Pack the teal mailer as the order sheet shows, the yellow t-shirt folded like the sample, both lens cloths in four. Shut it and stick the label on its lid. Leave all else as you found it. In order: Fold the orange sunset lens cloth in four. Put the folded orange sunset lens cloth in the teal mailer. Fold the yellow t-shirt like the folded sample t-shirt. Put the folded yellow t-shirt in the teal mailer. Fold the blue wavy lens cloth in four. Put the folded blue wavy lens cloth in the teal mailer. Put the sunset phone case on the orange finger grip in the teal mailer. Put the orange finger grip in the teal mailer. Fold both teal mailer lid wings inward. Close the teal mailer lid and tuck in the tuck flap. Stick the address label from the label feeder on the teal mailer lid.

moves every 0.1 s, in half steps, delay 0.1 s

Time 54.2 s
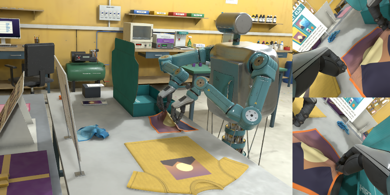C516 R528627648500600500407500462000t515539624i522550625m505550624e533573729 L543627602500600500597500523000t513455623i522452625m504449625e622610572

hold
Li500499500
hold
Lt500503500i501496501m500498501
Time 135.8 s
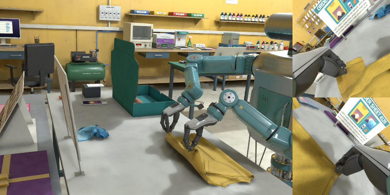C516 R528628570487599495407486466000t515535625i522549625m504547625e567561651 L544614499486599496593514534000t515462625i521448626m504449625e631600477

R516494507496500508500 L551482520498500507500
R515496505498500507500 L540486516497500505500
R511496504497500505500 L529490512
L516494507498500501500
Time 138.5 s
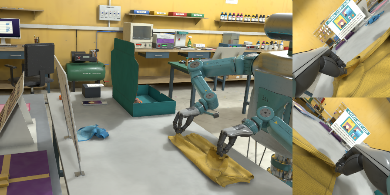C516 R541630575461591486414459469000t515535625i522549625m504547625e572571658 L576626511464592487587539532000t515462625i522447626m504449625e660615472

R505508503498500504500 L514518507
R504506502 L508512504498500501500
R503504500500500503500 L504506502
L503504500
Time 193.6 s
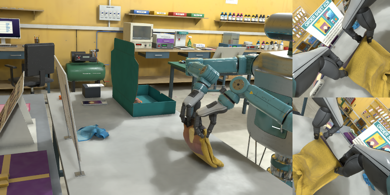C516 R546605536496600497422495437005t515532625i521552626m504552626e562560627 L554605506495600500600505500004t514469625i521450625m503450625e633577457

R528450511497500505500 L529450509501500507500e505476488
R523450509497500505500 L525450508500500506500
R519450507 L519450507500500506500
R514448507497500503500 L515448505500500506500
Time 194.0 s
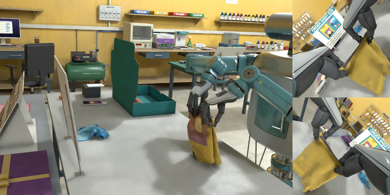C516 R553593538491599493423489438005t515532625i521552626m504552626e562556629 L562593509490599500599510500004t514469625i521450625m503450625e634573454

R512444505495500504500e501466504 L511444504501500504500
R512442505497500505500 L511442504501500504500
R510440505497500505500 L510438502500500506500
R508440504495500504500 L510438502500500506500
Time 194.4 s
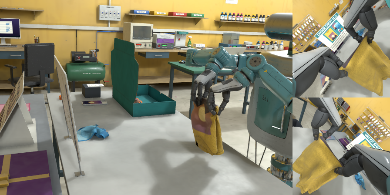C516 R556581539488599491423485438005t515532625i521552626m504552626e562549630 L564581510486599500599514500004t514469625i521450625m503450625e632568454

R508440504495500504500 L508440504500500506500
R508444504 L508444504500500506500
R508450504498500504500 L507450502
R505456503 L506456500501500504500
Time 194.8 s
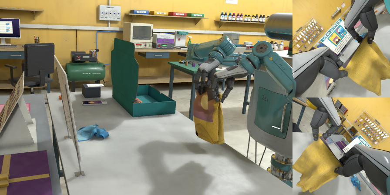C516 R557569540486598488423482438005t515532625i521552626m504552626e563543629 L566569510482598500598518500004t514469625i521450625m503450625e630562454

R504464502497500503500 L504466502
R503474500 L503474500500500503500
R501486502
L500496500
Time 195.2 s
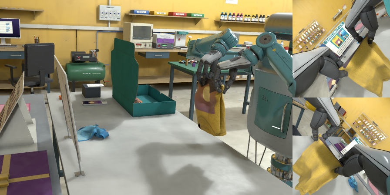C516 R558561540484598487424479439005t515532625i521552626m504552626e563540629 L567561510480598500598520501004t514469625i521450625m503450625e629558455

hold
hold
hold
hold
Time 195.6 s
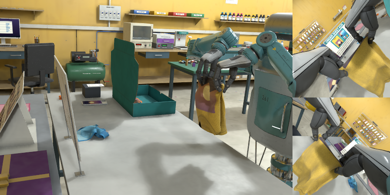C516 R558560540484598487424479439005t515532625i521552626m504552626e563539629 L567561510479598500598521500004t514469625i521450625m503450625e629557455

hold
hold
hold
hold
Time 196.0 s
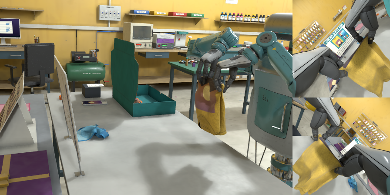C516 R558560540484598487424479439005t515532625i521552626m504552626e563539629 L567561511479598500598521500004t514469625i521450625m503450625e629557455

hold
hold
hold
hold
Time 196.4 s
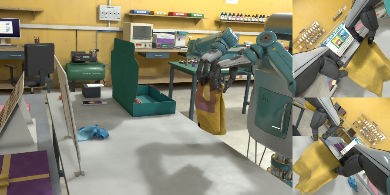C516 R558560540484598487424479439005t515532625i521552626m504552626e563539629 L567561511479598500598521500004t514469625i521450625m503450625e629557455

B500498500
B500493500
B499486500
B499479500
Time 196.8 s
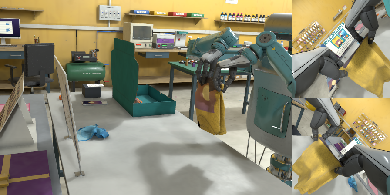C516 R558560542484598487424479439005t515532625i521552626m504552626e563539630 L566561512479598500598521501004t514469625i521450625m503450625e629557456

B499473500
B498467500
B498462500
B498457500
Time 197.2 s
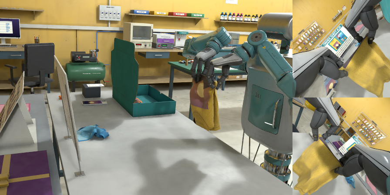C516 R554561554484598487424479439005t515532625i521552626m504552626e560539641 L562561524479598500598521500004t514469625i521450625m503450625e625557467

B498452500
B497447500
B497442500
L501498502 B497438500
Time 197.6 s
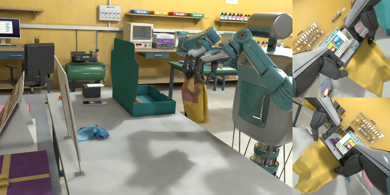C516 R547561575484598487424479439005t515532625i521552626m504552626e553539661 L556561545479598500598521500004t514469625i521450625m503450625e619557487

B497436500
B497433500
B497431499
B496429499
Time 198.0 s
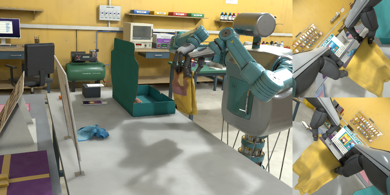C516 R539560602484598487424479439005t515532625i521552626m504552626e545539688 L547561573479598500598521500004t514469625i521450625m503450625e611557514

B496428500
B496428500
B497428500
B497429500
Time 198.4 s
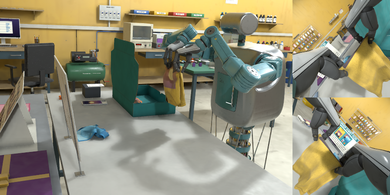C516 R529560633484598487424479439005t515532625i521552626m504552626e536539718 L538560603479598500598521500004t514469625i521450625m503450625e601557544

B497430500
B496432500
B496434500
B497438500
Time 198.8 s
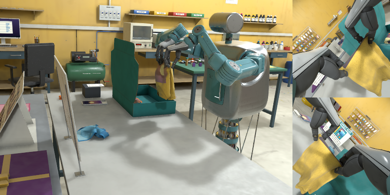C516 R520560663484598487424479439005t515532625i521552626m504552626e526539748 L529560633479598500598521500004t514469625i521450625m503450625e592557574

B498441500
B498445500
B497449500
B497454500
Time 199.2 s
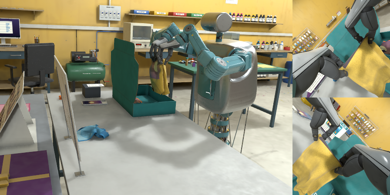C516 R512561687484598487424479439005t515532625i521552626m504552626e518539773 L521561657479598500598521500004t514469625i521450625m503450625e584557599

B498460500
B498465500
B499471500
B499477500
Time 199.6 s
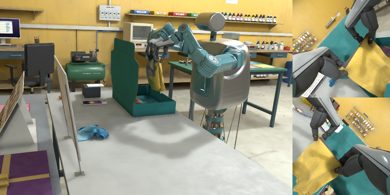C516 R507561703484598487424479439005t515532625i521552626m504552626e513539790 L516561673479598500598521500004t514469625i521450625m503450625e579557616

B499484499
B499490500
hold
hold
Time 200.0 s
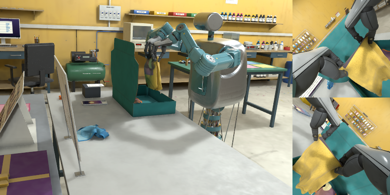C516 R506560710484598487424479439005t515532625i521552626m504552626e511539798 L514560680479598500598521500004t514469625i521450625m503450625e576557624

hold
hold
hold
hold
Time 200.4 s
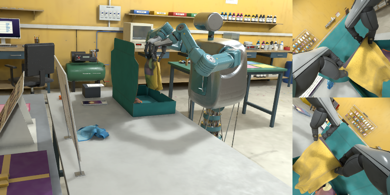C516 R506560709484598487424479439005t515532625i521552626m504552626e511539798 L514560679479598500598521500004t514469625i521450625m503450625e576557624

hold
L500500500
hold
hold
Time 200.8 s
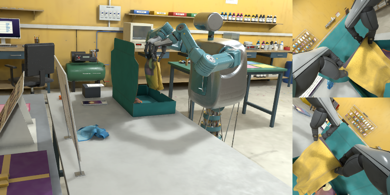C516 R506560709484598487424479439005t515532625i521552626m504552626e511539798 L514560679479598500598521500004t514469625i521450625m503450625e576557624

R500500500
hold
hold
hold
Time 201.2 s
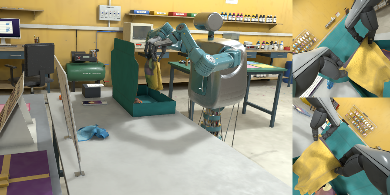C516 R506560709484598487424479439005t515532625i521552626m504552626e511539798 L514561679479598500598521500004t514469625i521450625m503450625e576557624

hold
R492502496498500501500 L493502495500500503500
R484506493497502505500 L486506493500498506500
R478508490495502507500 L480508488499496508500
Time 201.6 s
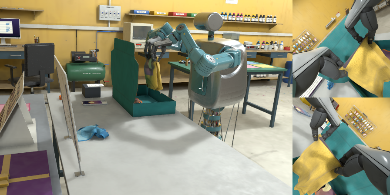C516 R505561709483598486424478439005t515532625i521552626m504552626e511540798 L513561679478598500598522500004t514469625i521450625m503450625e576557624

R473508486492502509500 L474510485499496511500
R469510485491504511500 L472510482499496514500
R466512484491504511500 L469512482499496514500
R464514483491504511500 L467514483499496514500
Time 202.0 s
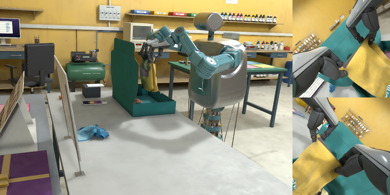C516 R498563706476595482424470442005t515532625i521552626m504552626e510542798 L507563676470595499595530503004t514469625i521450625m503450625e578560623

R462514483492504512500 L467514483500496516500
R464514483492504512500m501492496 L467514483500496516500
R466514484491504511500 L469516485499496514500
R468516488492504509500 L473516486498496513500
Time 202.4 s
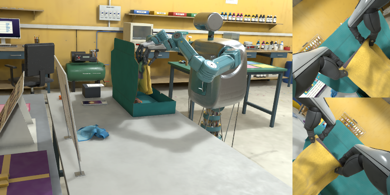C516 R490566702468592477425460447005t515532625i521552626m504552627e510547797 L500566673461592498592540506004t514469625i521450625m503450625e579565622

R472516489492502509500 L474516488499498511500
R478518490494502508500e500510500 L478518490499498511500
R481522493495502507500 L481520493501498510500
R482522494495502507500 L482524494499498508500
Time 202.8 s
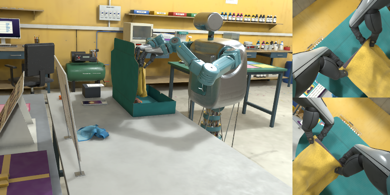C516 R485569699462589474427454450005t515532625i521552626m504553627e510550797 L494569670453588496588547507004t514469625i521450625m503450625e580569623

R480526496495502507500 L482526491499498508500
R479528494494502508500 L482528491499498508500
R482530494495502507500 L482530491499498508500
R485532495495502507500 L484530493499498508500
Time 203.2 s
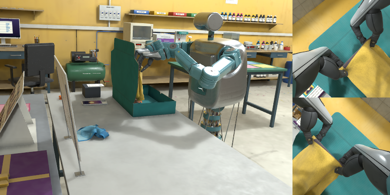C516 R480575698457586471429448453005t515532625i521552626m504553627e510554797 L490575669448586495585552509004t514469625i521450625m503450625e582574623

R485532495495502507500 L485532495498498507500
R485530495497500505500 L486530496498498507500
R486528496497500505500 L488528495500500506500e506514500
R489524496497502505500 L489524496500500506500e507510499
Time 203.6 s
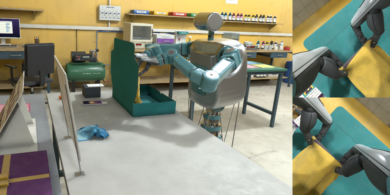C516 R477581697453583469431444455005t515533625i521552626m504553627e510560796 L487581668444583494582556509004t514469625i521450625m503450625e583579624

R492522496 L490520495
R493514498497500503500 L492516496500500503500
R494512500 L495514497500500503500
R496506498
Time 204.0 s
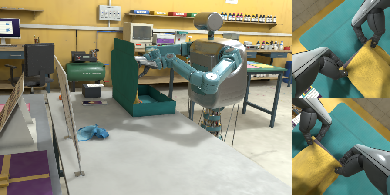C516 R475585696451581468432442456005t515533625i521552626m504553627e510563796 L485585667442581494581558509004t514469625i521450625m503450625e584581624

R499502498
hold
hold
hold
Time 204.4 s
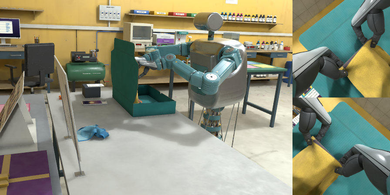C516 R475586696451581468432442456005t515533625i521552626m504553627e510564796 L485586667442581493581559509004t514469625i521450625m503450625e585581624

hold
hold
R498498501
hold
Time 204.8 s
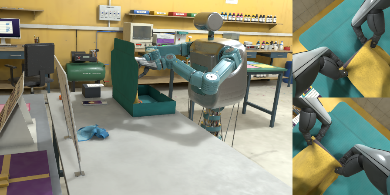C516 R475586696451581468432442456005t515533625i521552626m504553627e510564796 L485586667442581493581559509004t514469625i521450625m503450625e585581624

hold
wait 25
R503506500 L503506500
R505512503 L504512502
R508520504e500502503 L508520504
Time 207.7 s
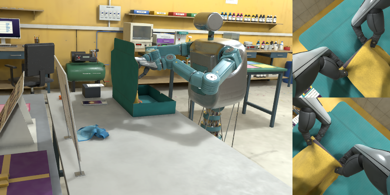C516 R475586696451581468432442456005t515533625i521552626m504553627e510564796 L485586667442581493581559509004t514469625i521450625m503450625e585582624

R510522505e501506502 L511522504
R511524504 L511524504
R512524505 L512524505
R516524507 L518526509
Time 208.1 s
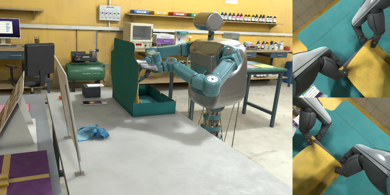C516 R477591697451581468432442456005t515533625i521552626m504553627e511566797 L487591668442581493580559509004t514469625i521450625m503450625e587584624

R522524510502502499500 L523524509502500499500
R529524512503502497500 L529524509502500496500
R534522513503500497500 L533522511500500494500
R536524511503500495500e501506504 L534524513500500494500
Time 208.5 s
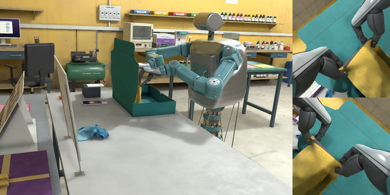C516 R482596699452582469431443456005t515533625i521552626m504553627e511570798 L492596670443582494582557509004t514469625i521450625m503450625e590587624

R534524513503500495500 L536524514500500494500
R534524513503500495500 L534524513500500494500
R536524514503500495500 L534524513502500493500e512504495
R534526513505498493500 L534526513501500492500
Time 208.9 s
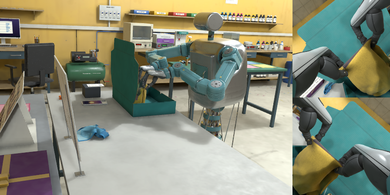C516 R490601702455584471429446455005t515532625i521552626m504553627e512572799 L500601672447584494584554510004t514469625i521450625m503450625e593590623

R534528513505498493500 L534526513501500492500
R533526514505498493500 L533526514501502492500
R533526514506498492500 L532526512501502492500
R529526512506500492500e502504499 L530528511502502490500
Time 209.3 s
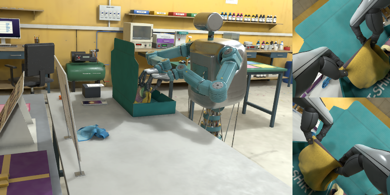C516 R497607704459587473427451452005t515532625i520552626m504553627e513575800 L507607675452587495587549509004t514469625i521450625m503450625e596591623

R529526509506500492500 L529526509502502490500
R526524509505498493500 L526524509501502489500
R525524508506498492500 L523522509499502490500
R521522509505498490500 L522522510501502492500
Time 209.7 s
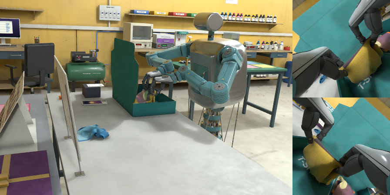C516 R504612707465591477425457449005t515532625i520552626m504552627e513576800 L514612677458591496590542508004t514469625i521450625m503450625e598593622

R521520509505498490500 L522522507502502490500
R521520509506498492500 L521522509501502489500
R519522507508498491500 L519520507501502489500
R518520506508498491500 L518520509501502489500
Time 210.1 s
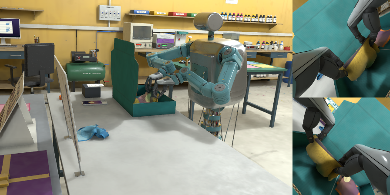C516 R508617708471594480423465447005t515532625i520552626m504552626e514578800 L518617679465594497593535507004t514469625i521450625m503450625e600594622

R518518506505498490500 L518520506501502489500
R518518506505498490500e500498500 L516520507501502489500e499496498
R515520505506498492500 L514518504501502489500
R512518505506498492500 L511518504501502489500m501506498
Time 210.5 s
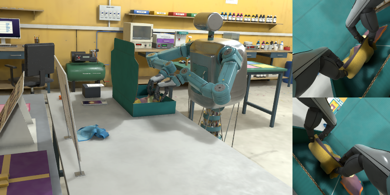C516 R512621710478596484422472444005t515532625i520552626m504552626e514579800 L522621681472596498596528506004t514469625i521450625m503450625e600594623

R512520505508498491500 L512520505502502487500
R512520505508498488500 L514520507502502487500
R512520505508498488500 L512518505501502486500
R511518504508500491500 L511518504500500487500t502478493
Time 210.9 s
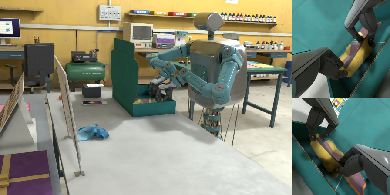C516 R515625711485598489421481442005t515532625i520552626m504552626e514580799 L525626681481598499598519505004t514469625i521451625m503451625e600594623

R508516504506500492500 L508516504501500489500
R507512502506498492500 L507514502501502492500
R504510502505498493500 L504510502502502493500
L503506500
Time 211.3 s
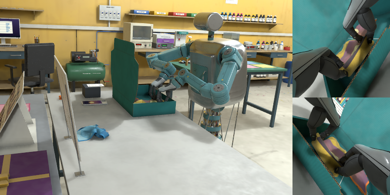C516 R517628711491599493420489441005t515532625i520551626m504552626e515580798 L527629682488599500599512504004t514470625i521451625m503451625e599595623

hold
L500500500499500498500
hold
L500500500
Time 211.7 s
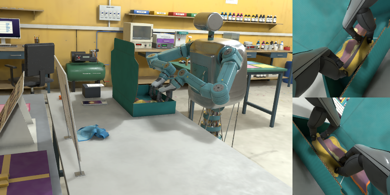C516 R517629711492599494420490440005t515532625i520551626m504552626e515580798 L527629682490599500599510504004t514470626i521451625m503451625e599595624

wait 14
Rt501520494m501493497 Li499512495
R500500500502500499500t501513496i500495498m500499498 L500500500500500497500t502485496i500504498m501498499
R500500500503500497500t500503498i501510501m500508499 Lt501495498i500491501m501489500
R500498500503500495500t500497499i501513500m500512500 L500498500502500496500t501501499i500485501m500484501
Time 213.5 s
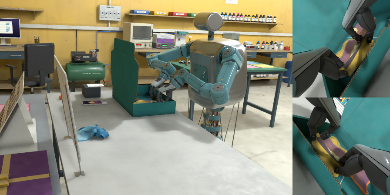C516 R517629711492600494420491440006t515532625i521552626m504553626e515580798 L527629682491600500599509504005t515470626i521451625m504449625e598594624

Ri500512499m500512500 L500498500500500494500i500483501m500486501
R500498500503500497500t500495500i500508498m500509500 L500498500500500494500t500503499i500487497m500492500
R500498500503500497500t500498500i500503499m500503499 Li500494498m500498500
R499496498i500500501m500499500 L499498498i500500499
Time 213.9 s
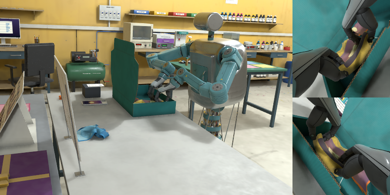C516 R517629712495600496420493440021t515529624i521565625m504565625e514580798 L528629682494600500600506504021t515471624i521435626m504435626e597594624

R499494498i500499501 L497494500499500498500t500500501m500501500
R500490500t500505499m500499500 L498488501t500496500i500499500m500502499
R500484500t500510498i500497498m500498499 L500482500t501490498i500502499m500503498
R500476500 L502478499t501500500i500501501m500500499
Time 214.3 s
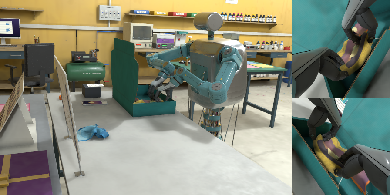C516 R517627712496600497420495440019t515530624i521565626m504565625e514579797 L527627682495600500600505504020t515470624i521434625m504436625e596593624

R500470500t500504499i500499499e492480496 L502472499t500503501i500501501m500499501
R500468500t500499500i500501500m500501500e492478496 L501468502
R500466500t500498501i500502501e495478497 L498466501
R500466500t500497501 L498464501t500501500
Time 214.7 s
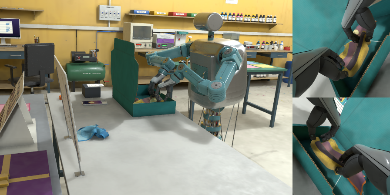C516 R517621712496600497420495440014t515535623i521564624m504564625e513576797 L528621682495600500600505504021t515471625i521435626m504435626e594592623

R500466500 L500466500
R500468500 L502468499
R497468503t500496501m500500501 L499468496
R495468507502500499500 L501468492502500499500
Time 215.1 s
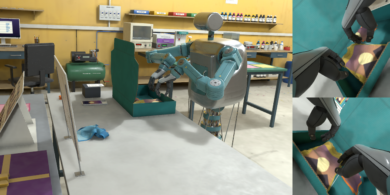C516 R517614712496600497420495440017t515533624i521565625m504565625e512572796 L527614682495600500600505504021t515471625i521435626m504435626e592588623

R492466512 L501468486e495476488
R489466515503500497500t500498500 L502464480500500497500
R484466519502500496500 L501466476499500496500
R483466520502500496500 L502466475500500494500
